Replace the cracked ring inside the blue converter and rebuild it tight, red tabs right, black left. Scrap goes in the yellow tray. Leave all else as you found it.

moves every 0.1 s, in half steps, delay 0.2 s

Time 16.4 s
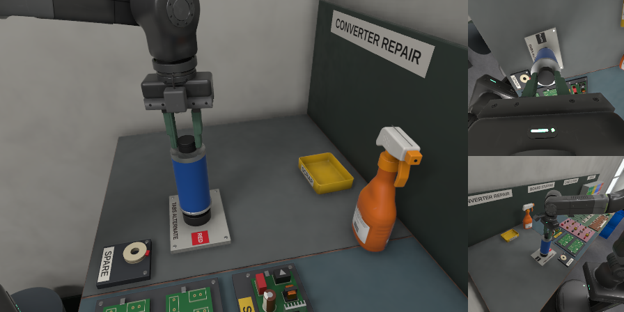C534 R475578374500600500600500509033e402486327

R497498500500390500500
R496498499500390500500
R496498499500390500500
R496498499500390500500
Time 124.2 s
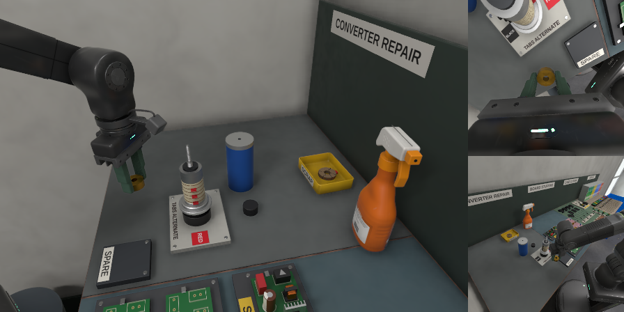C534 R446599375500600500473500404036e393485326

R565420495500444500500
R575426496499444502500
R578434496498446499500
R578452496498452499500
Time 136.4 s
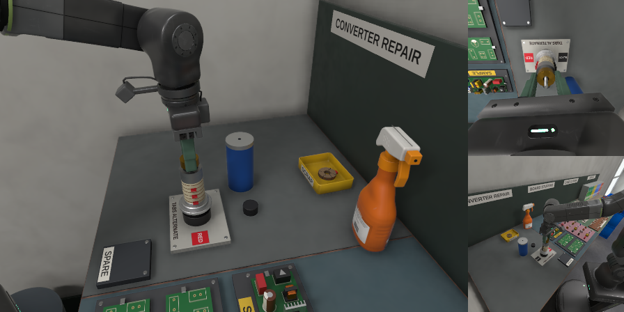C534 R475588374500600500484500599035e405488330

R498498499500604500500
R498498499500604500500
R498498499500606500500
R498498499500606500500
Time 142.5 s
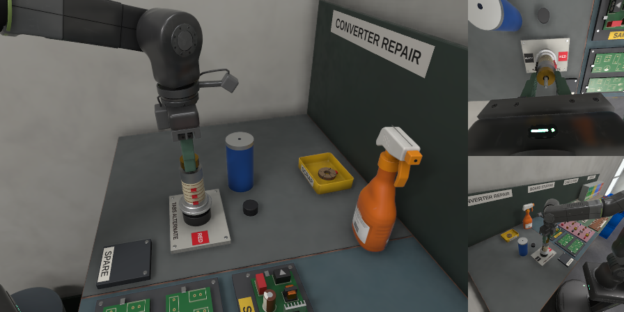C534 R475588374500600500513500401035e405488329

R500498497500604500500
R500498497500604500500
R500498497500604500500
R500498497500604500500
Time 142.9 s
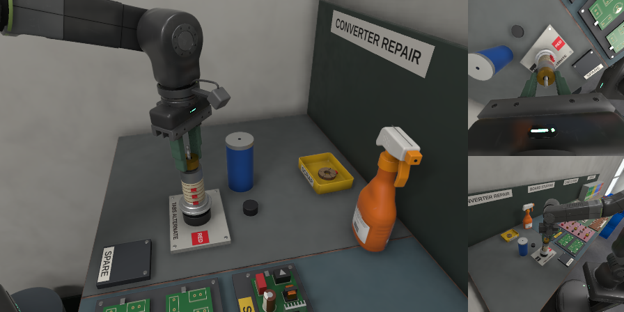C534 R475588374500600500440500420035e405488330

R500498497500604500500
R498498496500604500500
R498498496500604500500
R498498496500604500500
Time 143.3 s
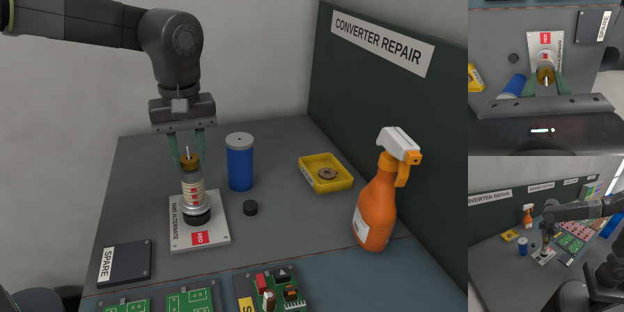C534 R475588374500600500401500485035e405488330

R498498496500604500500
R498498496498604499500
R498498496498604499500
R497498497500604500500
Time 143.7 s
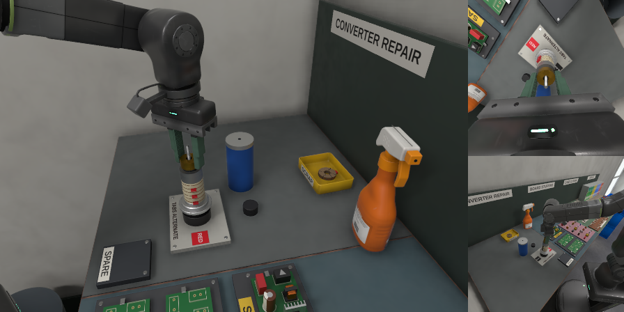C534 R475588374500600500419500559035e405488330

R497498497500604500500
R497498497500604500500
R497498497500604500500
R497498497500604500500
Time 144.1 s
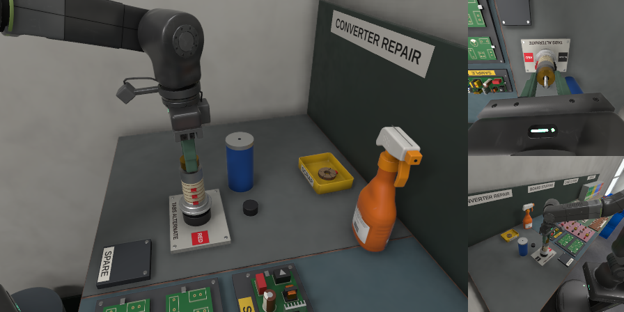C534 R475588374500600500493500600035e405488330

R497498497500606500500
R497498497500606500500
R497498497500604500500
R497498497500604500500
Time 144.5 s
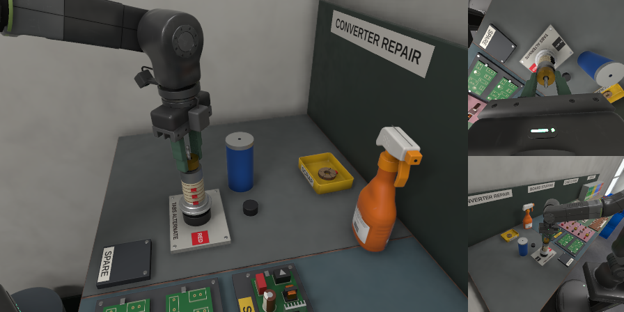C534 R475588374500600500558500581035e405488329

R497498500500604500500
R497498500500604500500
R498498499500604500500
R498498499500604500500
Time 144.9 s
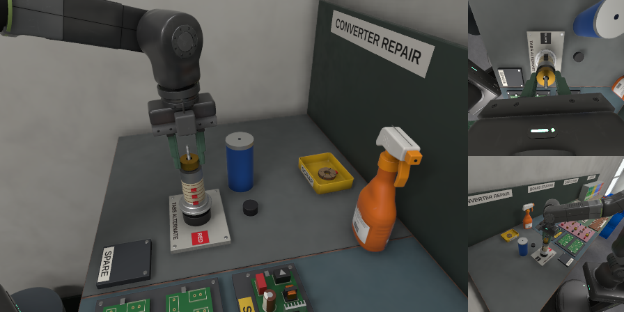C534 R475588374500600500598500518035e405488329

R498498499500596500500
R498498499500560500500
R498498499500522500500
hold
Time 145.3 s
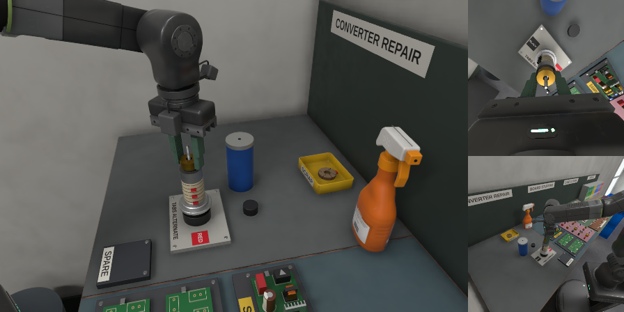C534 R475588374500600500586500449035e405488330

hold
R498498499500500500510
hold
hold
hold
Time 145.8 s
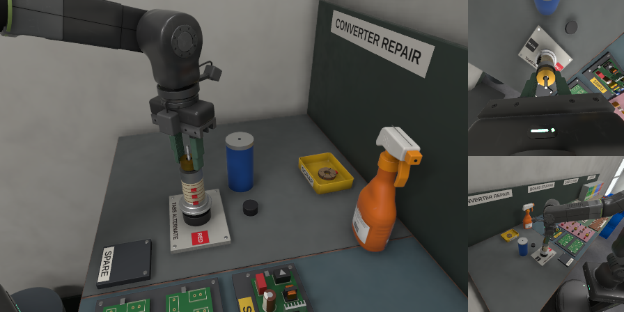C534 R475588374500600500584500445035e405488330

R498500499500494500500
R498500499500458500500
R498500499500418500500
R498498499500398500500
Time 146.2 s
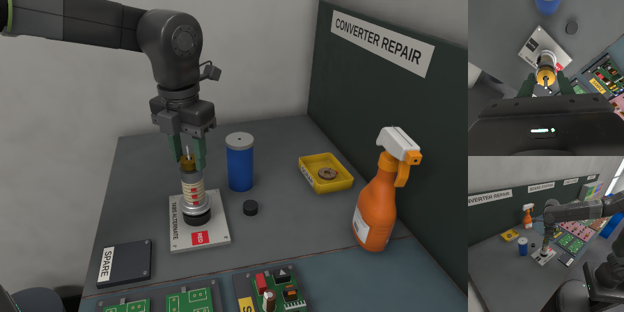C534 R475588374500600500587500450045e405488330

R498498499500396500500
R498498499500396500500
R498498499500396500500
R498498499500396500500
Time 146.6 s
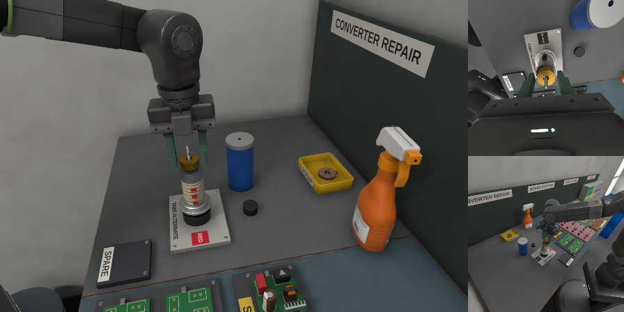C534 R475588374500600500598500522045e405488330

R498500499500396500500
R498500499500396500500
R497500500500396500500
R497498500500396500500
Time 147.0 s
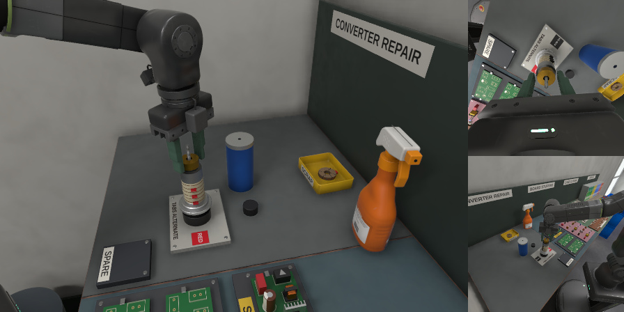C534 R475588374500600500546500589045e405488330

R498498499500396500500
R498498499500396500500
R498498499500396500500
R498498499498394499500
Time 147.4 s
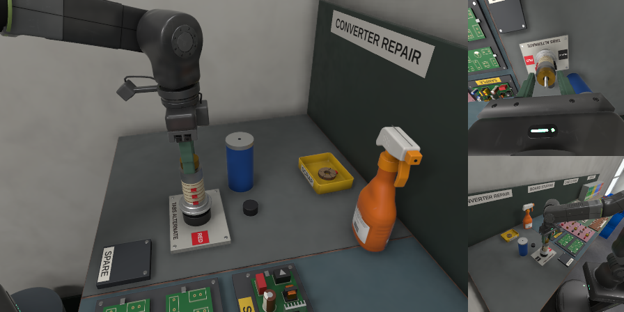C534 R475588374500600500480500598045e405488329

R498500499498396499500
R498500499500396500500
R498498499500396500500
R498498499500396500500
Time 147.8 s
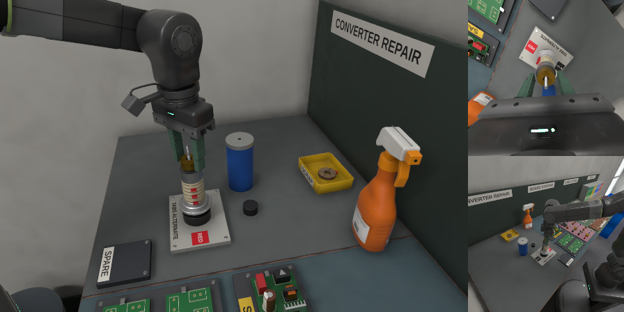C534 R475588374500600500417500555045e405488330

R498498499500396500500
R498500499500396500500
R498500499500396500500
R498498499500396500500
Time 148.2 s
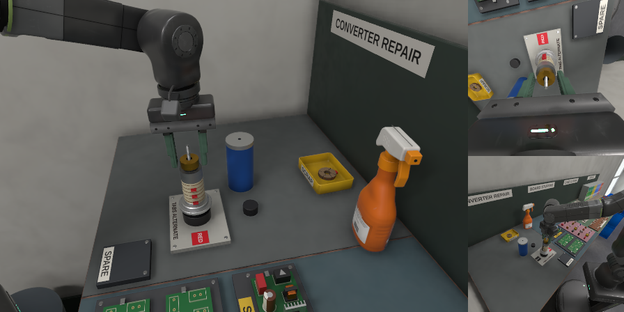C534 R475588374500600500402500480045e405488330

R498498499500396500500
R498498499500396500500
R498500499500396500500
R498500499501396498500
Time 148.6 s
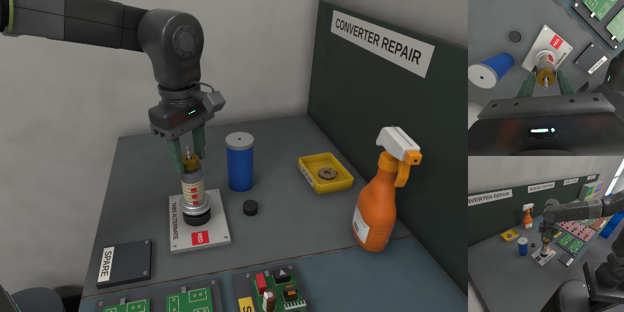C534 R475588374500600500444500417045e405488330

R498500499501396498500
R498498499500394500500
R497498500500402500500
R497498500500440500500
